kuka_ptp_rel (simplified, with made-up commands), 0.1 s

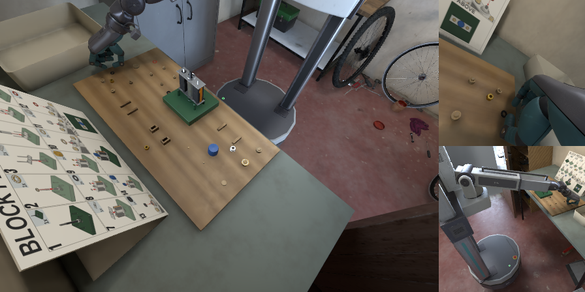R joints 27 74 184 -2 -35 4, 730 -341 831, 5 -1 -100, 87 -50 5, 3, tips 18 32 104, 18 63 105, 6 36 86, -9 31 78, -18 32 70. Torso joints 704. Base. Camera 1009 247 1325, -46 -21 -86, -57 81 11

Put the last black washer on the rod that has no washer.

PTP_REL {A1 -0.11, A2 -0.36, A3 0.2, A4 -0.47, A5 0.53, A6 0.35}
GRIP(2.5)
